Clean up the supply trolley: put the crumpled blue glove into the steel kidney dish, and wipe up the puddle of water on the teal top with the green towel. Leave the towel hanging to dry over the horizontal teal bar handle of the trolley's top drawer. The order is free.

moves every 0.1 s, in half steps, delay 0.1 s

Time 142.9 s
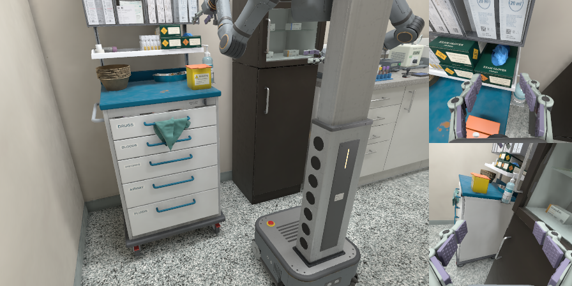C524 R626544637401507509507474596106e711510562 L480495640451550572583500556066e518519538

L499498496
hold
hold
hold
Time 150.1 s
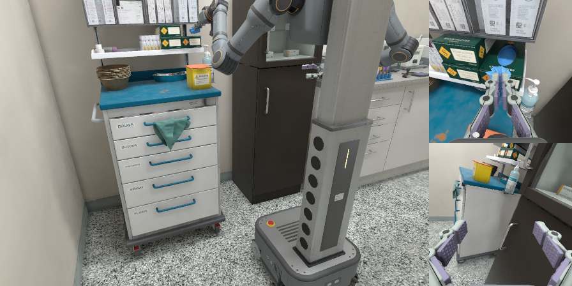C524 R626565637401507509507474596106e711530562 L476502638447537576582500557002e509535534

hold
hold
hold
hold
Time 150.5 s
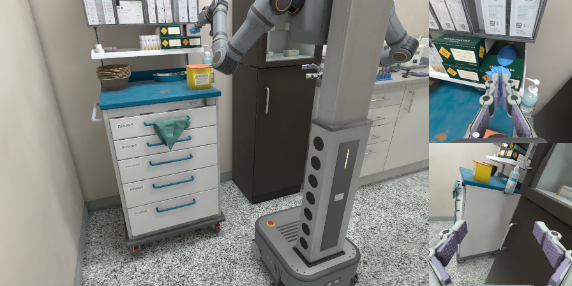C524 R626565637401507509507474596106e711530562 L476502638447537576582500557002e509535534

hold
hold
hold
hold
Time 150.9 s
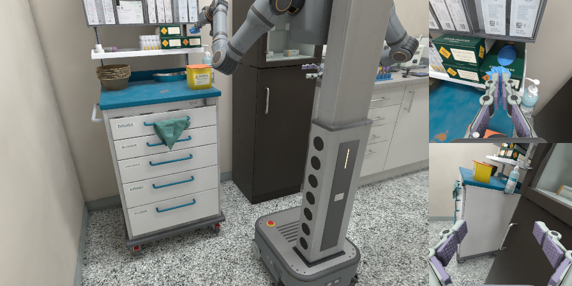C524 R626565637401507509507474596106e711530562 L476502638447537576582500557002e509535534

hold
hold
hold
hold
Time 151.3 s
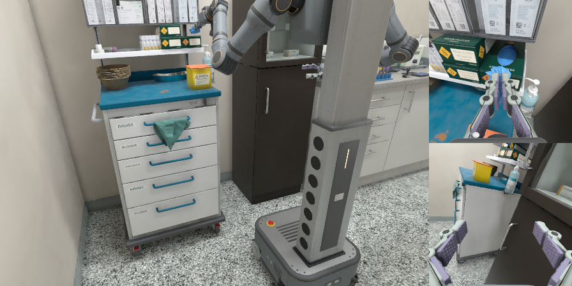C524 R626565637401507509507474596106e711530562 L476502638447537576582500557002e509535534

hold
hold
hold
hold
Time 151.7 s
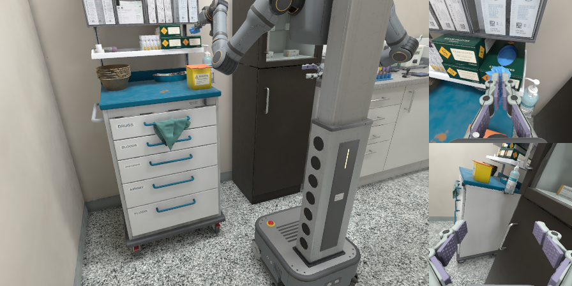C524 R626565637401507509507474596106e711530562 L476502638447537576582500557002e509535534

hold
hold
hold
hold
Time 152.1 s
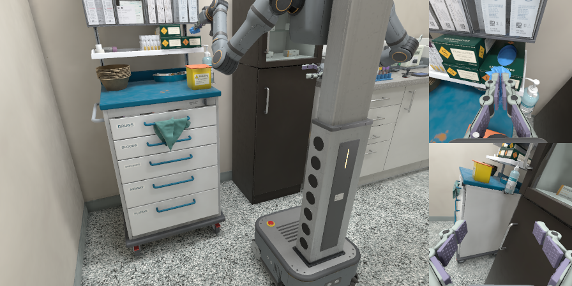C524 R626565637401507509507474596106e711530562 L476502638447537576582500557002e509535534

hold
hold
hold
hold
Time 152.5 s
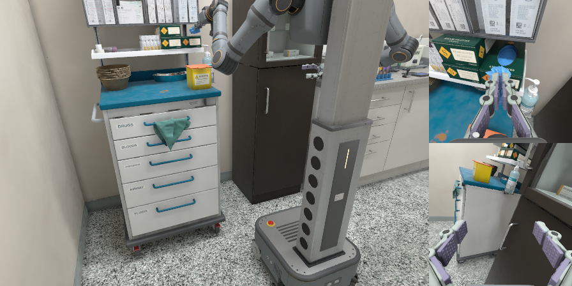C524 R626565637401507509507474596106e711530562 L476502638447537576582500557002e509535534

hold
hold
hold
hold
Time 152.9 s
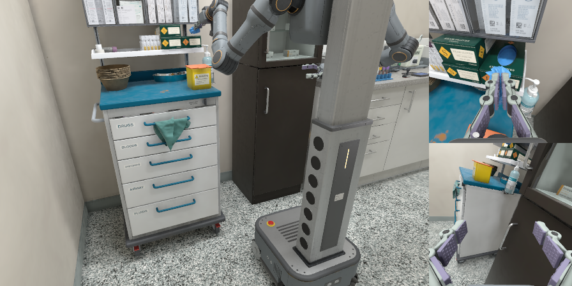C524 R626565637401507509507474596106e711530562 L476502638447537576582500557002e509535534

hold
L484508488495502497500
L463518478490504495500
L433534463482508489500
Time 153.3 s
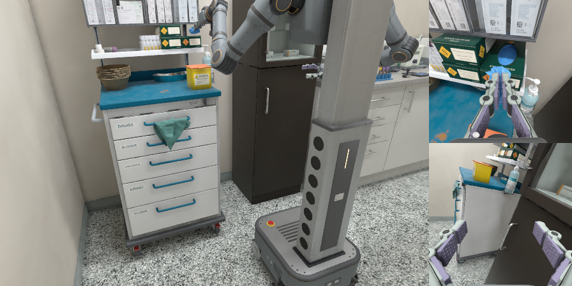C524 R626565637401507509507474596106e711530562 L475503638448539576582500557002e509534534

L408544450476510485500
L392556440473514481500
L387562438473514481500
L391574443476514485500
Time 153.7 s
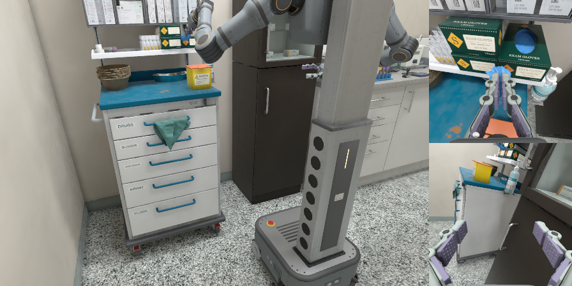C524 R626565637401507509507474596106e711530562 L461511631456552573586501552002e494520519

L400586452484514488500
L414604467492514494500
L426618480502514499500
L439626493508514504500
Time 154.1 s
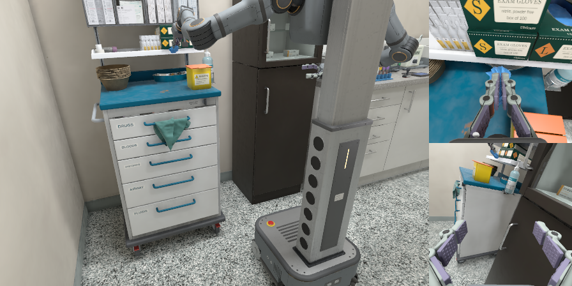C524 R626565637401507509507474596106e711530562 L445525624465561571590499544002e488507508

L450626508513514506500
L462616531520516508500
L474602557525516511500
L487582578527516512500
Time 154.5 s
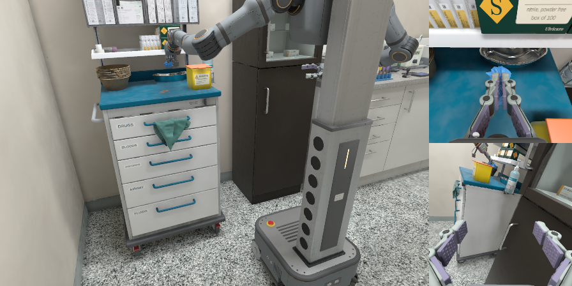C524 R626564637401507509507474596106e711530562 L436545626470554579593499536002e492516509

L496566590525514511500
L500550590521510508500
L501540588515508506500
L499530582
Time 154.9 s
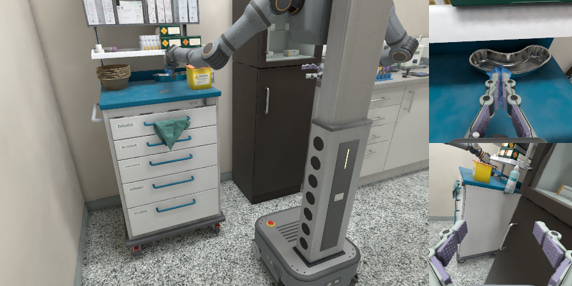C524 R626565637401507509507474596106e711530562 L433556639474542587596499529002e500527525

L498524578505502503500
L498520570
L497520562
L496520554
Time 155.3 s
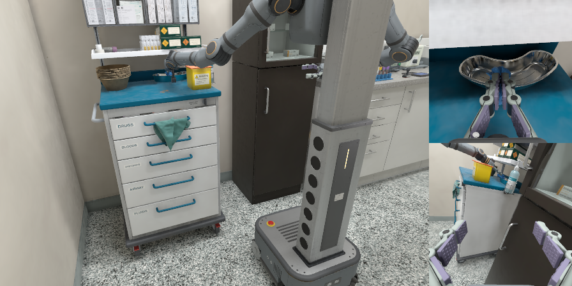C524 R626565637401507509507474596106e711530562 L431560651474539588596499528002e503526541

L496518546
L500512532
hold
hold
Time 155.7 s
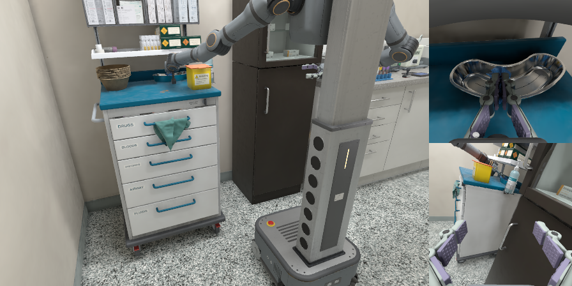C524 R626565637401507509507474596106e711530562 L430563658474539589596500528002e504518555

hold
hold
hold
hold
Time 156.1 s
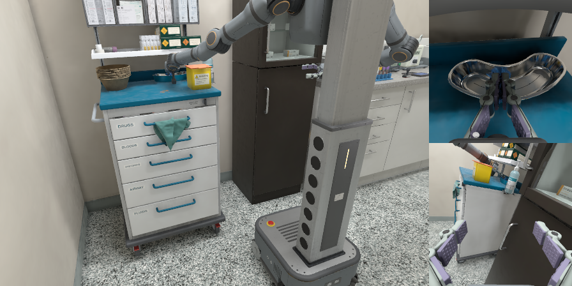C524 R626565637401507509507474596106e711530562 L430564658474539588596500528002e504516557

hold
hold
L506494498
hold
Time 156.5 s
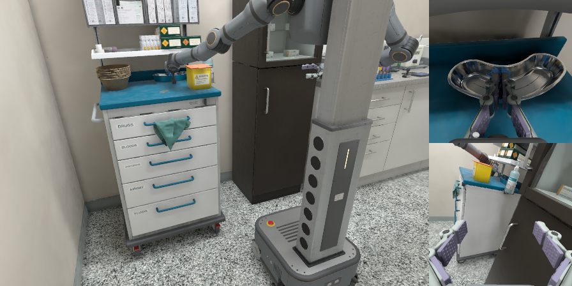C524 R626565637401507509507474596106e711530562 L431564658474539588596500528002e504516557

hold
hold
hold
hold
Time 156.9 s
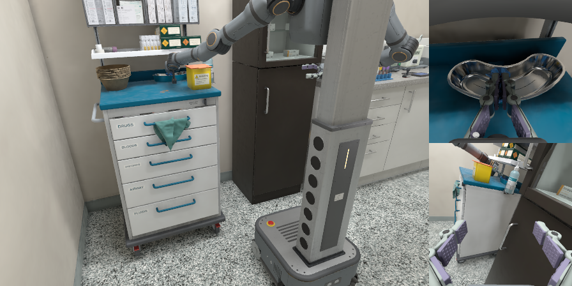C524 R626565637401507509507474596106e711530562 L431563658474539588596500528002e504517556

hold
hold
hold
hold
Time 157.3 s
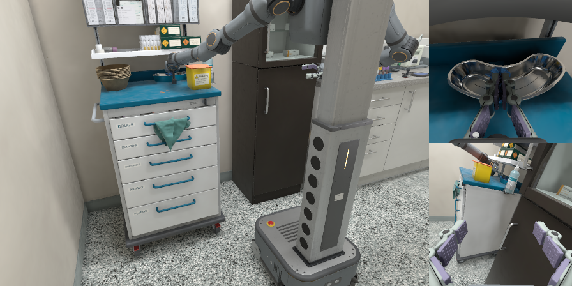C524 R626565637401507509507474596106e711530562 L431563658474539588596500528002e504517556

hold
hold
hold
hold
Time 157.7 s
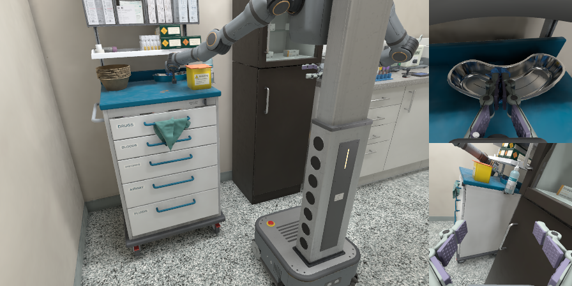C524 R626565637401507509507474596106e711530562 L431563658474539588596500528002e504517556

hold
hold
hold
hold
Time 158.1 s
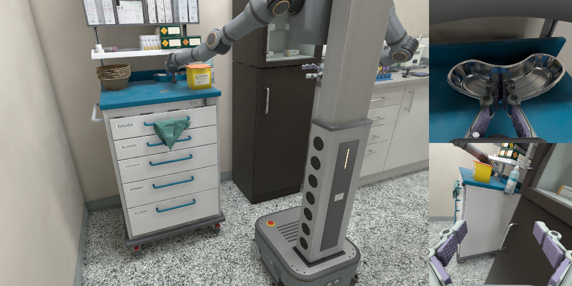C524 R626565637401507509507474596106e711530562 L431563658474539588596500528002e504517556

hold
hold
hold
hold
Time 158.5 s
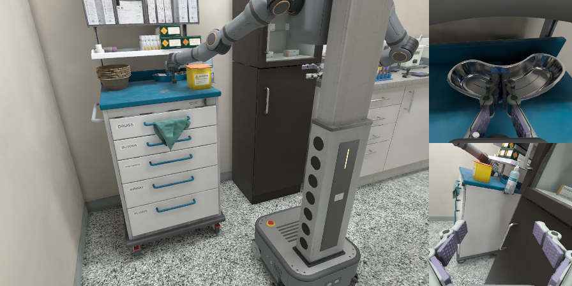C524 R626565637401507509507474596106e711530562 L431563658474539588596500528002e504517556

hold
hold
hold
hold
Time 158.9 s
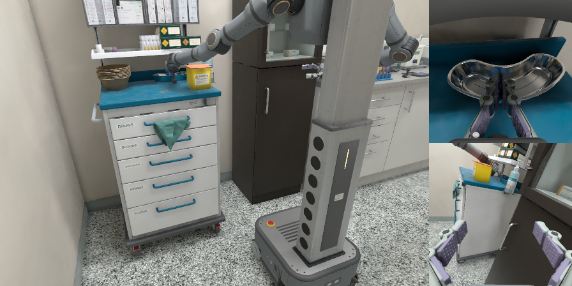C524 R626565637401507509507474596106e711530562 L431563658474539588596500528002e504517556

hold
hold
hold
hold
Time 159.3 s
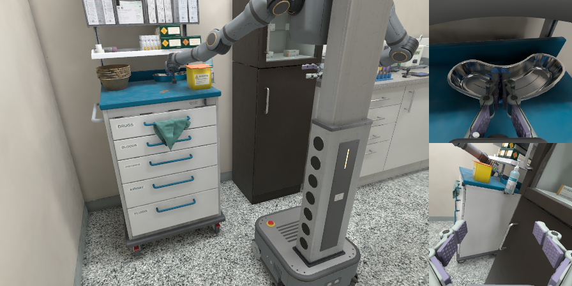C524 R626565637401507509507474596106e711530562 L431563658474539588596500528002e504517556

hold
hold
hold
hold
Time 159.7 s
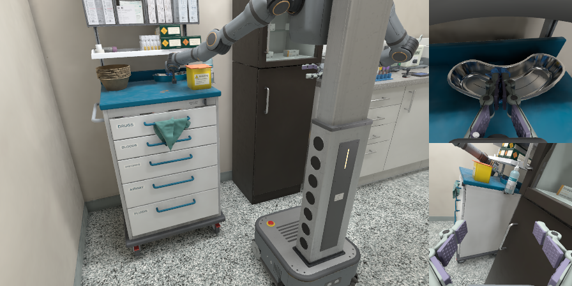C524 R626565637401507509507474596106e711530562 L431563658474539588596500528002e504517556

hold
hold
hold
hold
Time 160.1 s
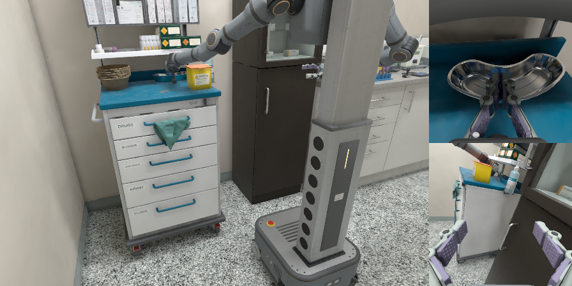C524 R626565637401507509507474596106e711530562 L431563658474539588596500528002e504517556

hold
hold
hold
hold
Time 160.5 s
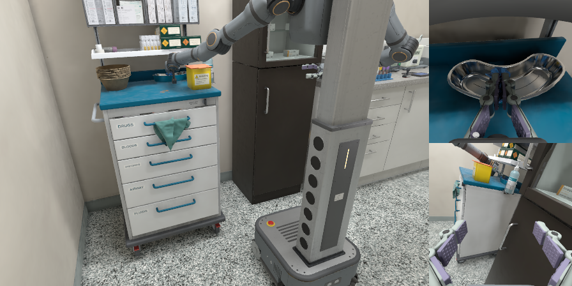C524 R626565637401507509507474596106e711530562 L431563658474539588596500528002e504517556

hold
hold
hold
hold
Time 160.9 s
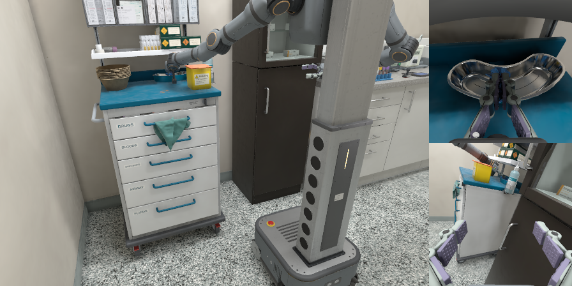C524 R626565637401507509507474596106e711530562 L431563658474539588596500528002e504517556

hold
hold
hold
hold
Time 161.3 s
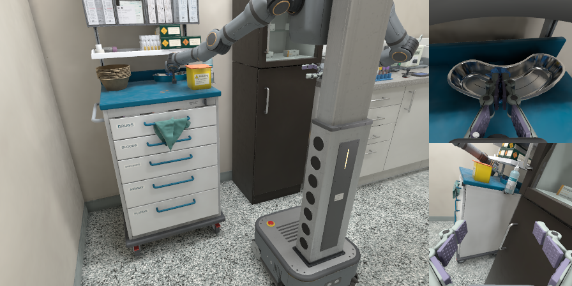C524 R626565637401507509507474596106e711530562 L431563658474539588596500528002e504517556

hold
hold
hold
hold
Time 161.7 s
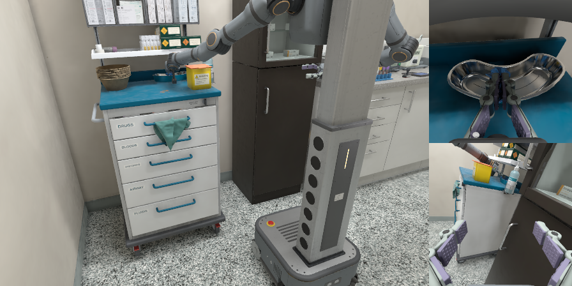C524 R626565637401507509507474596106e711530562 L431563658474539588596500528002e504517556

hold
L503498497500502500540
L503498497500502500540
L501496497500500500540
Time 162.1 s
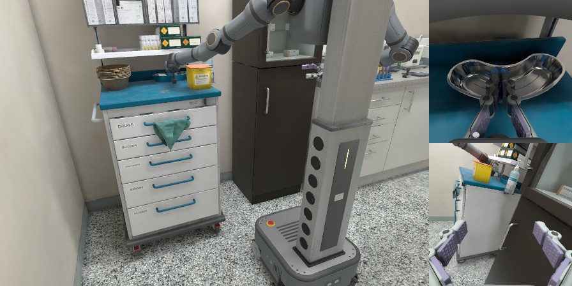C524 R626565637401507509507474596106e711530562 L431563658475539589596500528002e504517556

L501496497500500500540
L503496497500500500540
L503496497500500500540
L503496497500500500537
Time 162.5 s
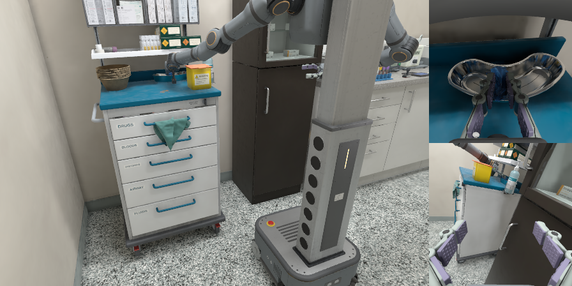C524 R626565637401507509507474596106e711530562 L431563658475539589596500528019e504516557

hold
hold
hold
L503496495
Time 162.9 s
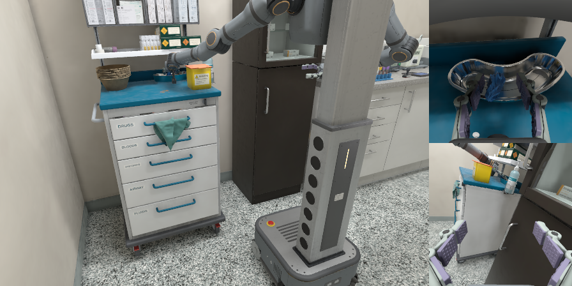C524 R626565637401507509507474596106e711530562 L431563658475539589596500528056e504516556

L505492484
L510484467
L514478447500500500503
L519470431500498500500
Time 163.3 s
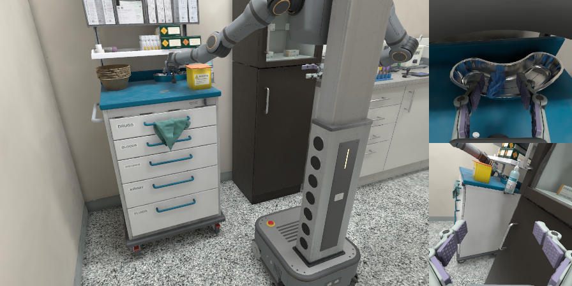C524 R626565637401507509507474596106e711530562 L431562656475539588596500528056e504520553

L521464415497496499500
L520458405496492499500
L518454395493490498500
L518452393491488497500
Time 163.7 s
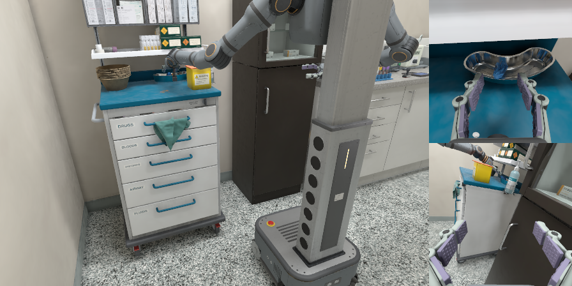C524 R626565637401507509507474596106e711530562 L433558644472541587595500530059e503528534

L517456402491490497500
L516462419492492496500
L512474446
L507484470497498499500
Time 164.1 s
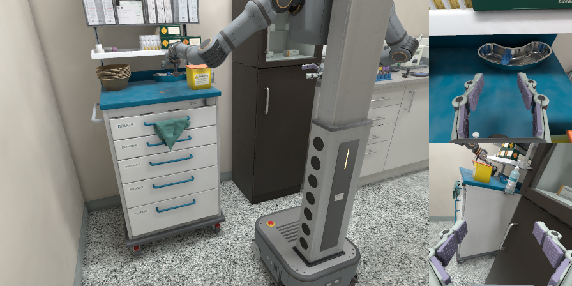C524 R626564637401507509507474596106e711530562 L436551627467546583593500537059e497524512

hold
hold
hold
hold
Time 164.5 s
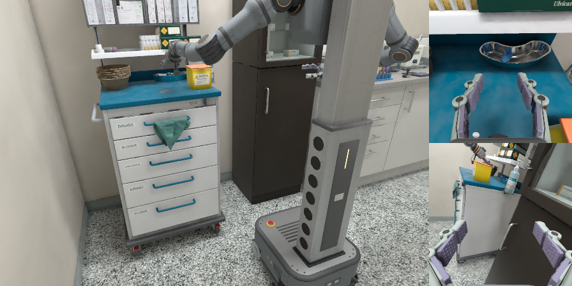C524 R626565637401507509507474596106e711531562 L436550625467547582593500537059e495520508

hold
hold
hold
hold
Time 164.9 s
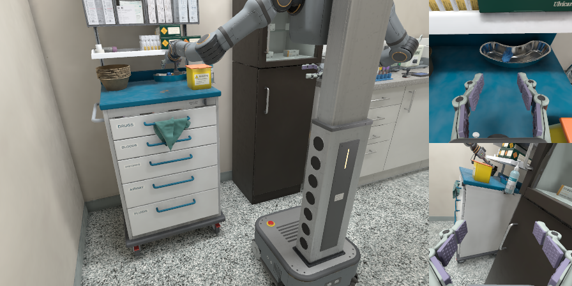C524 R626564637401507509507474596106e711530562 L436550625467547582593500537059e495520508

hold
hold
hold
hold
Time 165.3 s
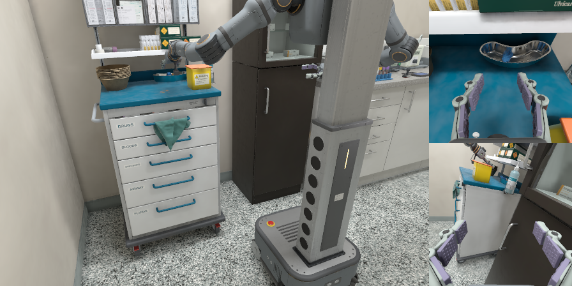C524 R626565637401507509507474596106e711530562 L436550625467547582593500537059e495520508

hold
hold
hold
hold
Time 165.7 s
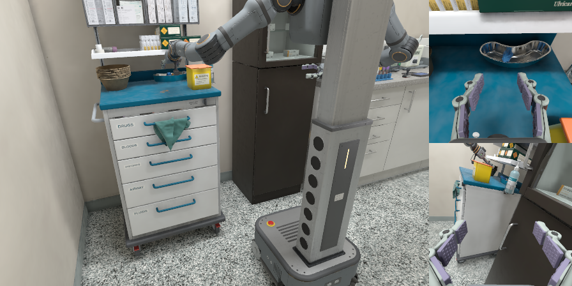C524 R626565637401507509507474596106e711530562 L436550625467547582593500537059e495520508

hold
hold
hold
hold
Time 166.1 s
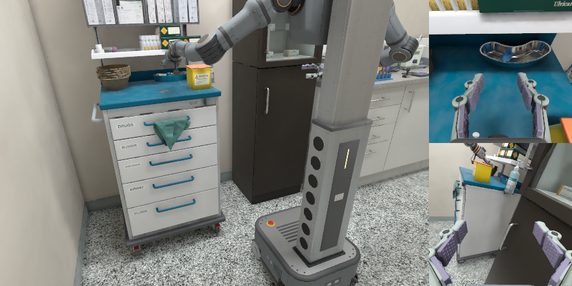C524 R626565637401507509507474596106e711530562 L436550625467547582593500537059e495520508

done
